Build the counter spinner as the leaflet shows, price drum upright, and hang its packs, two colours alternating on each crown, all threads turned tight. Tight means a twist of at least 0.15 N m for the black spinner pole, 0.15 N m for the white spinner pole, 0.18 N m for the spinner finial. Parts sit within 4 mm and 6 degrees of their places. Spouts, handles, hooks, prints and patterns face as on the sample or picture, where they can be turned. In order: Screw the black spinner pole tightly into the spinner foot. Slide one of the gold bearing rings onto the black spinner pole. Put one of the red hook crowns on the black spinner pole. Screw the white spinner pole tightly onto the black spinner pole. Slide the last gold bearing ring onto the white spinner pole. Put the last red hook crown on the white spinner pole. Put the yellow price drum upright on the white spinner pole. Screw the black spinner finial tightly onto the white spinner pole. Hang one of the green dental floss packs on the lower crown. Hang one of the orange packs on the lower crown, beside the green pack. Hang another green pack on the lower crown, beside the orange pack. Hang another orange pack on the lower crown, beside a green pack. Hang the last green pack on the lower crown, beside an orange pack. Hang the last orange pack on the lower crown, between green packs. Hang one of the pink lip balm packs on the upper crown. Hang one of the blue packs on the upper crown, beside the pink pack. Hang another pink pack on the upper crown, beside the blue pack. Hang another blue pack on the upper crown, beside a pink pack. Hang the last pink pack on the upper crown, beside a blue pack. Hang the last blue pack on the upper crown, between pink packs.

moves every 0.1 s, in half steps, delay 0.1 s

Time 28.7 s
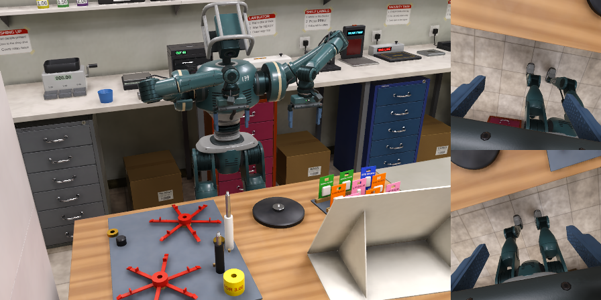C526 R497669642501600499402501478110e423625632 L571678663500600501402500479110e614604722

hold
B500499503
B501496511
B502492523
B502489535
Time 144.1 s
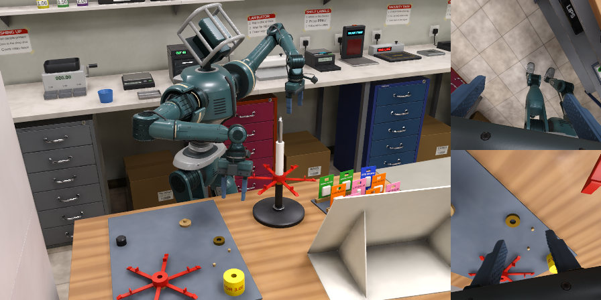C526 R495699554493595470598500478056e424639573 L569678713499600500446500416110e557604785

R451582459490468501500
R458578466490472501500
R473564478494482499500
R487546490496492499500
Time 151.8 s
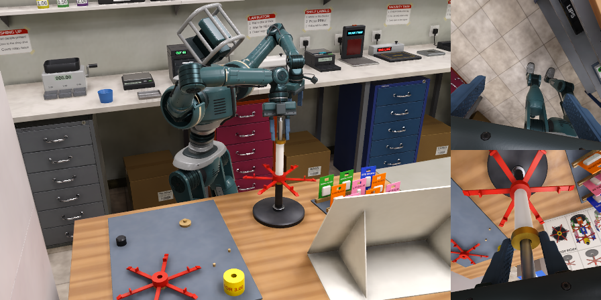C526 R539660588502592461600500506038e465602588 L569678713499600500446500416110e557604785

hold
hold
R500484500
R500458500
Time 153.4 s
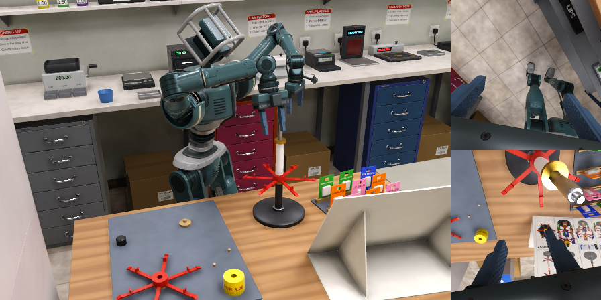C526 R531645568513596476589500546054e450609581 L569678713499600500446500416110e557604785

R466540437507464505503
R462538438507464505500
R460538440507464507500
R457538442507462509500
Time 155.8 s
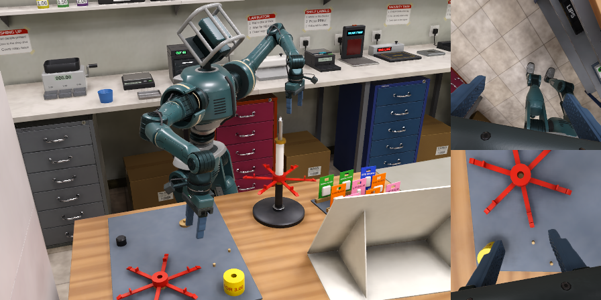C526 R468693506486599493452500588063e432638572 L569678713499600500446500416110e557604785

R449536477493464507500
R448538479493464507500
R448538481493464507500
R450536481493464505500
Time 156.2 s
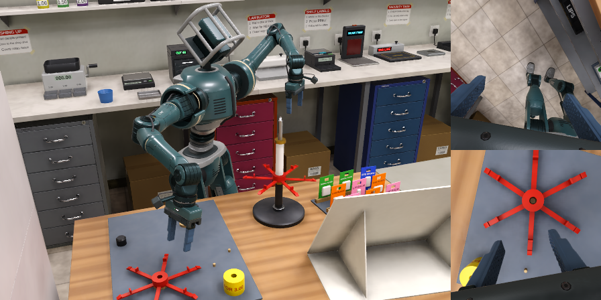C526 R455703500483597482427500569063e425642573 L569678713499600500446500416110e557604785

R450536481491464505500
R452536481491464505500
R460538484493470505500
R475540491495482503500
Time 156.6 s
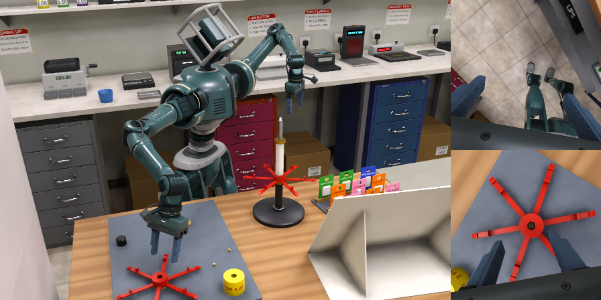C526 R444710495485595472412500547063e416646576 L569678713499600500446500416110e557604785

R488532496498492502500
R496514497
hold
hold
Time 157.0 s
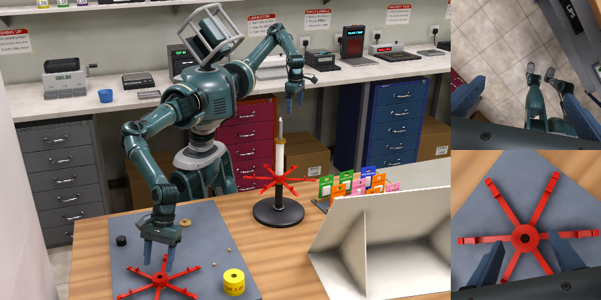C526 R441717494486594469408499539063e415647576 L569678713499600500446500416110e557604785

hold
hold
R504516499
R505532497
R503542496
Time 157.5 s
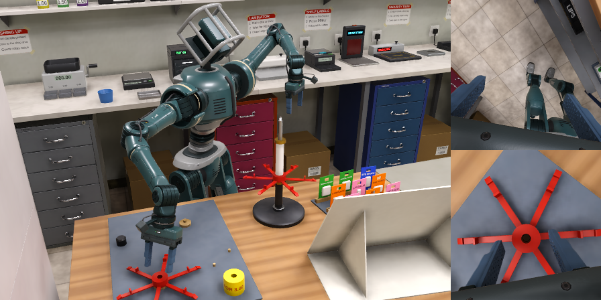C526 R441718494486594469408500539063e415647576 L569678713499600500446500416110e557604785

R502542498e513510496
R500532500e506512497 Le500506502
R500520500
R500510500
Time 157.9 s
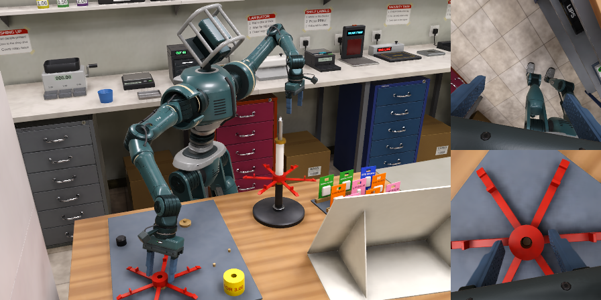C526 R442727494486594469408499539063e419649575 L569678713499600500446500416110e557605785

hold
hold
R500500500498500500460
R500500500498500500460
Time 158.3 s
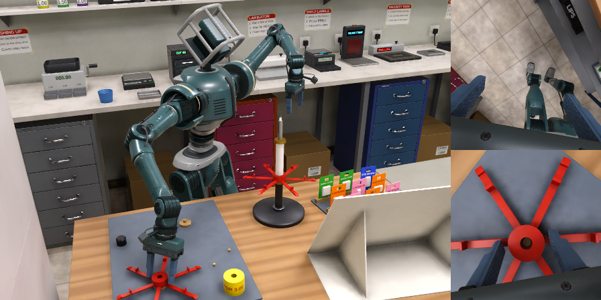C526 R442728494486594469408500539063e419649575 L569678713499600500446500416110e557605785

R500500500500500500460
R500500500500500500460
R500500500500500500490
R500500500500500500490
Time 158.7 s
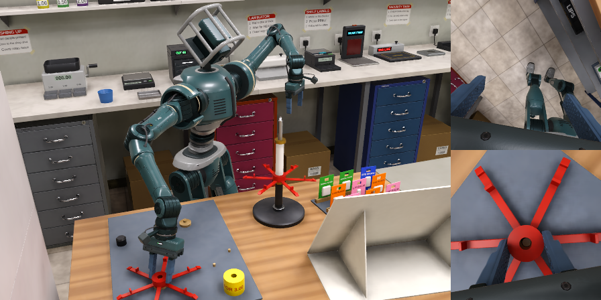C526 R442728493486594468408500539046e419649575 L569678713499600500446500416110e557605785

R500500500500500500490
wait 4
R500476500
R504452503
R521436511502498498500
R542432520502494500500
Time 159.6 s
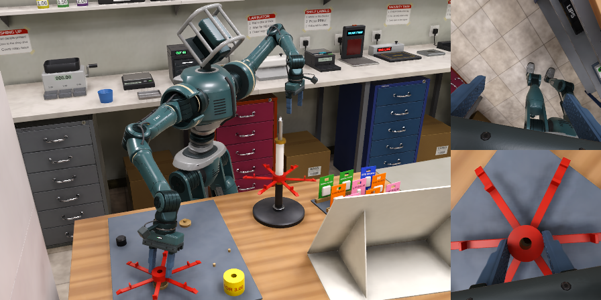C526 R442721494487594468408500539046e417649576 L569678713499600500446500416110e557605785

R559430528500492500500
R568432533500492500500
R570434536500494500500
R572434538500492500500
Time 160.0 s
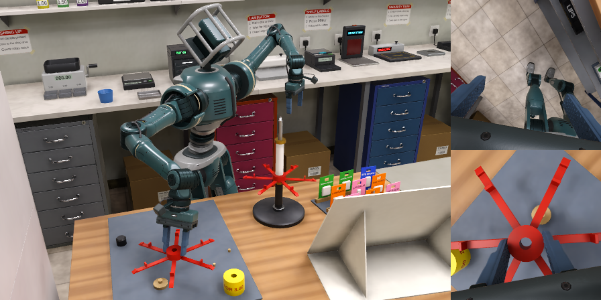C526 R455706500488594468406500534046e414647577 L569678713499600500446500416110e557605785

R573436540500492500500
R573436542502492500500
R572436546502492500500
R570438550500492500500
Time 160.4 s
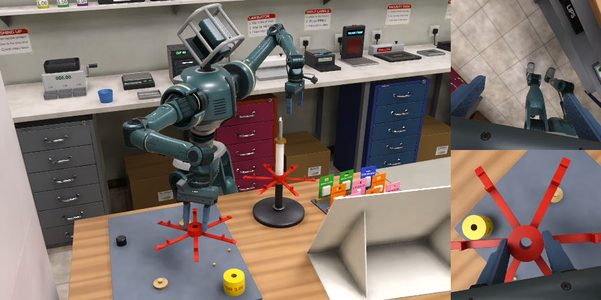C526 R470692509490594467404500528046e417645576 L569678713499600500446500416110e557605785

R570440550500492500500
R570440550502494500500e533470492
R570440552502494500500e533466494
R568440552500492500500
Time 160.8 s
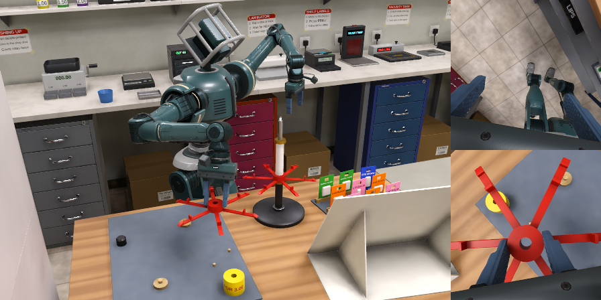C526 R485678520492594467403500523046e423640574 L569678713499600500446500416110e557605785

R567440554500492500500
R567440558500494498500
R565440559500494498500
R560442561500492500500
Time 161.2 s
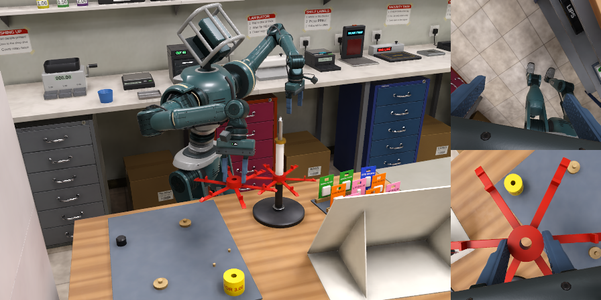C526 R499666532494594466402500518046e432633573 L569678713499600500446500416110e557604785

R560442563500492500500
R560442565500494500500
R560442567500494500500e551456511
R558440566500492500500e548440521
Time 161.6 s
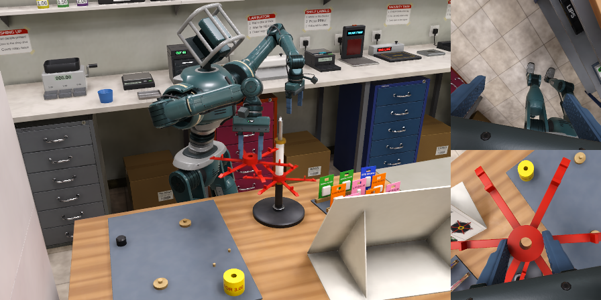C526 R512653546496594466401500513046e442627573 L569678713499600500446500416110e557604785

R555440568500492500500e542428530
R553442570500494500500e542428536
R549442571500494498500e539430542
R549442573502492498500e538436544
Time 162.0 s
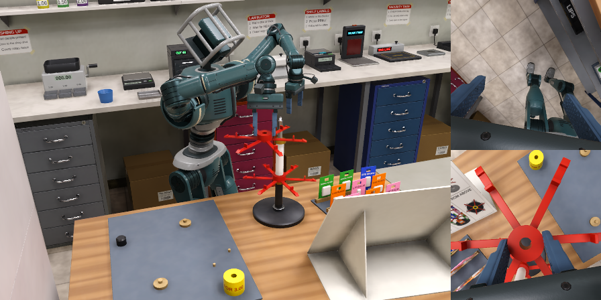C526 R524641561497594465400500507046e452612579 L569678713499600500446500416110e557604785

R544444577500492500500e541448542
R544448579500492500500e540448546
R542450580500492500500e538454550
R538456576500492500500e536466543
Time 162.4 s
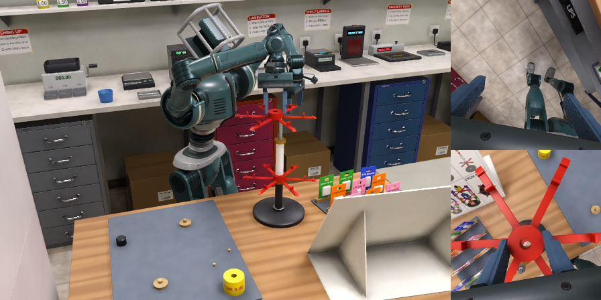C526 R534629578499594466400500501046e461600588 L569678713499600500446500416110e557604785

R527482554500494500500e525484524
R516508530e511496508
hold
R502506502
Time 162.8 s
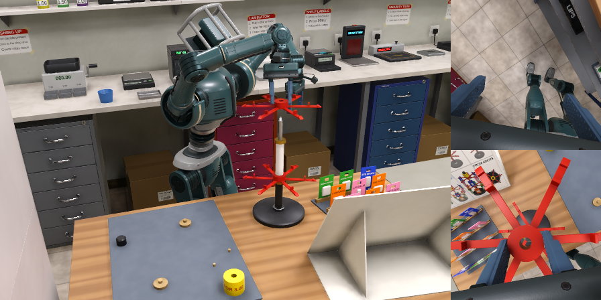C526 R539627588500594466400500498046e467595594 L569678713499600500446500416110e557604785

hold
hold
R498520502
R498538502
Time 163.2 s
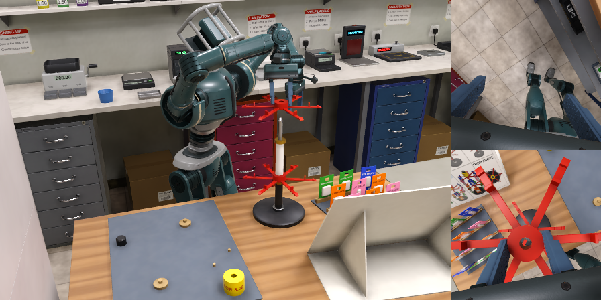C526 R539627588500594466400500498046e467595594 L569678713499600500446500416110e557604785

R498542500
R500534500
R500526502
R500520500
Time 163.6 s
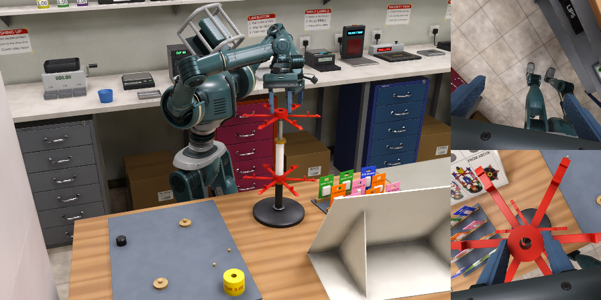C526 R538635589500594466400500498046e466598592 L569678713499600500446500416110e557604785

R500518500
R500516500
R500510500
hold
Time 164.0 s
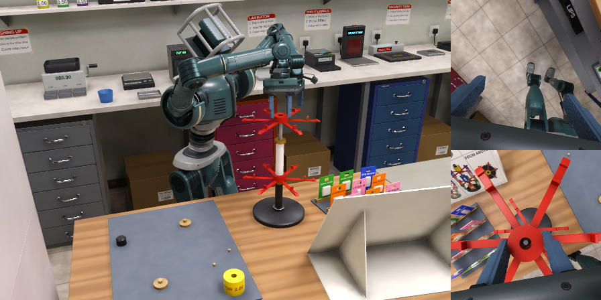C526 R538639589500594466400500498046e466599590 L569678713499600500446500416110e557604785

hold
hold
R500522500
R500548500
R500564500e498516488
